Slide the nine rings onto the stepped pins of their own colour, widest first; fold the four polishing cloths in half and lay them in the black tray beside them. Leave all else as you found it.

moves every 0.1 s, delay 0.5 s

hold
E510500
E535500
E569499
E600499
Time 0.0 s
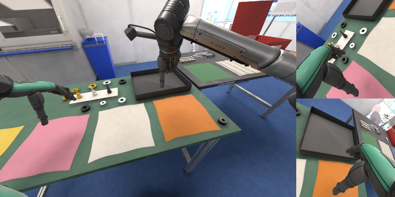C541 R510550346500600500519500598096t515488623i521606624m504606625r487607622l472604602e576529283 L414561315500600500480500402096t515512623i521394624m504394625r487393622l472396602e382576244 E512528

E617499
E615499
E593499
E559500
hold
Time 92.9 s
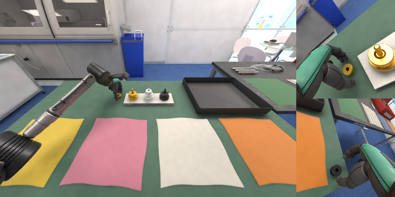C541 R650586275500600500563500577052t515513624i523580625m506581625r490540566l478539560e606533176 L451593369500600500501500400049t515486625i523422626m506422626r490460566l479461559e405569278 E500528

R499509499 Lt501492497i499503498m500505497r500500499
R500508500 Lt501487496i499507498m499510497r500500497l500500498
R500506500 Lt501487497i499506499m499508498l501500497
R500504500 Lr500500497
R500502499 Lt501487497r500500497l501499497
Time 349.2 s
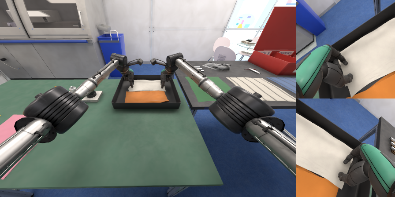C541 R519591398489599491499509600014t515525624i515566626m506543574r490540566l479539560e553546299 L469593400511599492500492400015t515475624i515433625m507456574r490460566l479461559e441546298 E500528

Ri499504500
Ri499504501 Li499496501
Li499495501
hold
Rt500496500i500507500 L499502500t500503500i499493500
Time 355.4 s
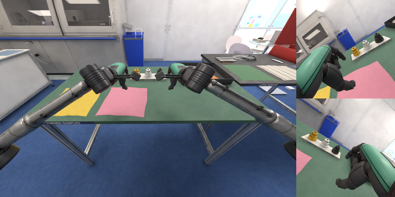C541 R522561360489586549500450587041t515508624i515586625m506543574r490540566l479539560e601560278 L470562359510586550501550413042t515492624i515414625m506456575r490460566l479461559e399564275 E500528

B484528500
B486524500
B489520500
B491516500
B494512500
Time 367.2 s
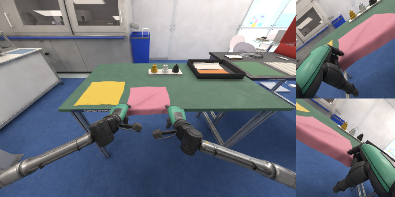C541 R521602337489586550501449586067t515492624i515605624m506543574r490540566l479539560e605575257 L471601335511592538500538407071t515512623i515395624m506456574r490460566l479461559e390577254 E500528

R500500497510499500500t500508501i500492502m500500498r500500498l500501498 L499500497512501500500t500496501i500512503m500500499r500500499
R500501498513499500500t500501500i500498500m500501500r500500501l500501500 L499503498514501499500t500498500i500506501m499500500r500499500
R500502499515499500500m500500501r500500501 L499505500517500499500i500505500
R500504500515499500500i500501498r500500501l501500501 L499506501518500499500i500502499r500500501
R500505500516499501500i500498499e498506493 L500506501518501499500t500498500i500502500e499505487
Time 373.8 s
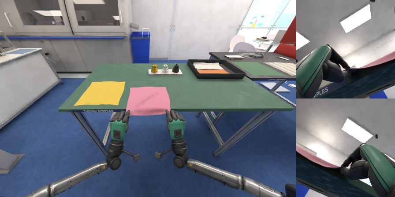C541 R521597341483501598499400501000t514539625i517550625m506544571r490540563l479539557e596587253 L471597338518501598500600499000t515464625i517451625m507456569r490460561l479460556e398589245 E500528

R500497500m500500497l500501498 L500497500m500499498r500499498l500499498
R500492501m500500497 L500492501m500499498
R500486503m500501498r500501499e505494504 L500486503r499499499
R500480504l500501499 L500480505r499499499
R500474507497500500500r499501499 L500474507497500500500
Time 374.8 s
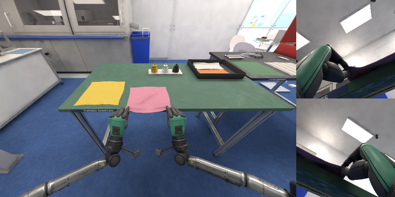C541 R521588343483503598499400502000t514540625i517550625m506545563r490541557l478541551e598584254 L471589340518503598500600497000t515464625i517451625m507455562r490458556l478458551e396587245 E500528

R500470519487501500500t503519493 L500471521487500500500e499492515
R501469520487501500500e502486516 L500470522487499500500e500490519
R501469519487500500500e502483518 L500469521487499500500t502480493e501486522
R501468517487501500500e501482518 L500469520487500501500
R501467515486501501500e499481520 L500468517487500501500
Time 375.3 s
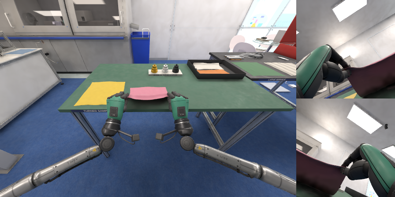C541 R521572351483524596500403525000t514540624i517550625m506545563r490543556l478542551e603577257 L471573349517526595499597474000t515464625i517451625m507455562r490457556l478458551e392582249 E500528

R500466514486500501500e498479521 L500466515487499500500
R500466512487500500500e496478521 L500466513487499500500
R500465510487501500500e495477521 L500465511486500500500
R500465509486501500500e493476522 L500464510486500500500
R500465509486500500500e491475522 L501464509487500500500
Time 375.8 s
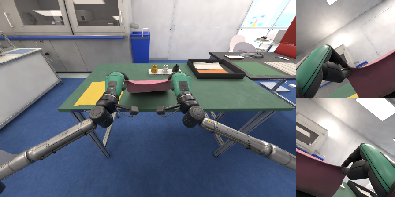C541 R522556360485547587500412547000t514540624i517551625m506545563r490543556l478542551e603569266 L471557360516547587499588452000t515463625i517451625m507455562r490457556l478458551e392574261 E500528

R500465509486500500500e489475521 L501465509487500501500
R500465509487500501500e486474521 L501465508487500501500
R500468507488500501500 L500467507488499500500
R500474506490500500500 L500473506490499500500
R500480505493500500500 L500479505493500500500
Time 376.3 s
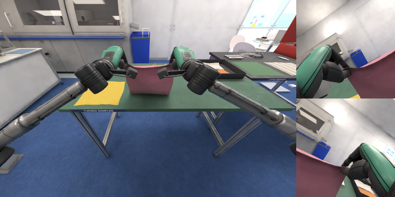C541 R522538366486566573500426567000t514541624i517551625m506545563r490543556l478542551e600556278 L471540366515567573499574433000t515463625i517451625m507455562r490457556l478458551e396561275 E500528

R499487503495500500500 L500486503495500500500
R499492501 L501493501
L500497500499500500500
R500499499500501500500
hold
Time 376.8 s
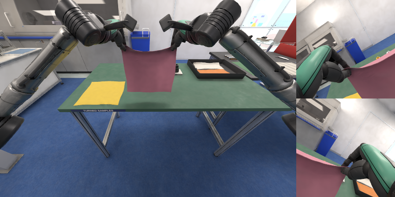C541 R522523369486580558500441581000t514541624i517551625m506545563r490543556l478542551e593545286 L471524369514580558499559419000t515463625i517451625m507455562r490457556l478458551e403549285 E500528

R500500500
hold
hold
hold
R501500500
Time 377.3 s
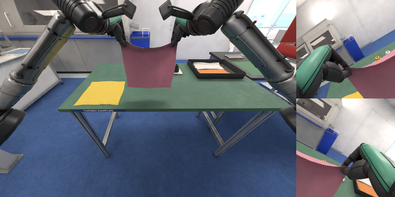C541 R521522369486581557501442582000t514541624i517551625m506545563r490543556l478542551e592543287 L471523370514581556499557418000t515463625i517451625m507455562r490457556l478458551e404547286 E500528

hold
hold
hold
hold
hold
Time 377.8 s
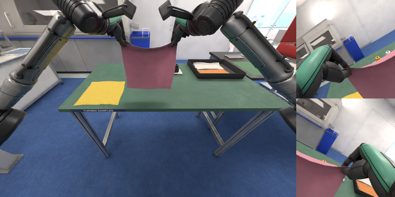C541 R522522369486581557501442582000t514541624i517551625m506545563r490543556l478542551e592544287 L471523370514581557499557418000t515463625i517451625m507455562r490457556l478458551e404547286 E500528

hold
hold
hold
hold
hold
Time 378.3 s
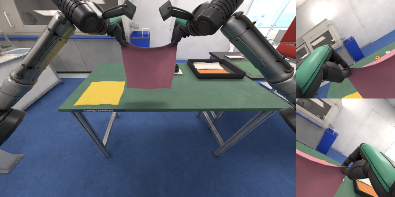C541 R522522369486581557501442582000t514541624i517551625m506545563r490543556l478542551e592544287 L471523370514581557499557418000t515463625i517451625m507455562r490457556l478458551e404547286 E500528

hold
hold
hold
hold
hold
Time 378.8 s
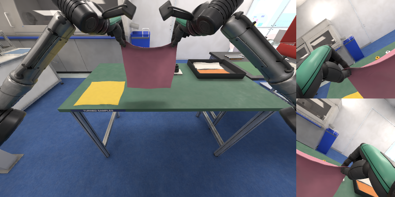C541 R522522369486581557501442582000t514541624i517551625m506545563r490543556l478542551e592544287 L471523370514581557499557418000t515463625i517451625m507455562r490457556l478458551e404547286 E500528

B502497500
B505491500
B509484500
B512479500
B515473500
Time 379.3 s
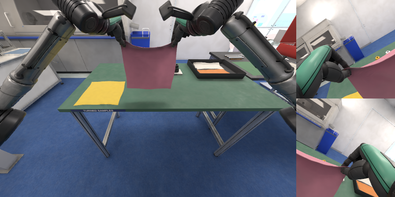C541 R522522369486581557501442582000t514541624i517551625m506545563r490543556l478542551e592544287 L471523370514581557499557418000t515463625i517451625m507455562r490457556l478458551e404547286 E500528

B518467500
B521462501
B524458501
B527453500
B529448500
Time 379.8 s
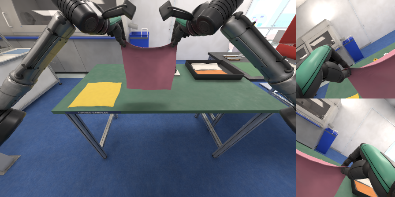C541 R522522369487581557501442582000t514541624i517551625m506545563r490543556l478542551e592544287 L471523370514581557499557418000t515463625i517451625m507455562r490457556l478458551e404547286 E500528

B531445500
B533442500
B534440501
B535438501
B536437500
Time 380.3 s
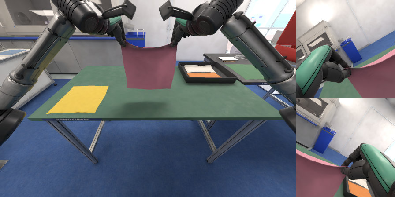C541 R522522369487581557501442582000t514541624i517551625m506545563r490543556l478542551e592544287 L471523370514581557499557418000t515463625i517451625m507455562r490457556l478458551e404547286 E500528

B536436500
B536436501
B536436501
B535438500
B534440500
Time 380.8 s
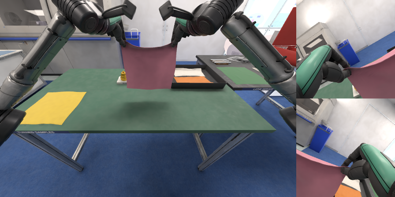C541 R522522369486581557501442582000t514541624i517551625m506545563r490543556l478542551e588544285 L471523370514581557499557418000t515463625i517451625m507455562r490457556l478458551e401547284 E500528

B533442500
B531445500
B529448500
B527452501
B524457501
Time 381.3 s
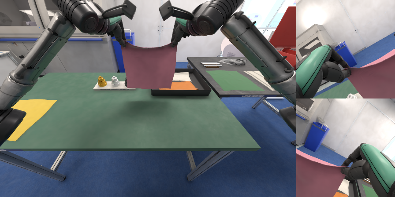C541 R522522369486581557501442582000t514541624i517551625m506545563r490543556l478542551e591544287 L471523370514581557499557418000t515463625i517451625m507455562r490457556l478458551e404547286 E500528

B522462500
B519467500
B516472500
B512478500
B509484500
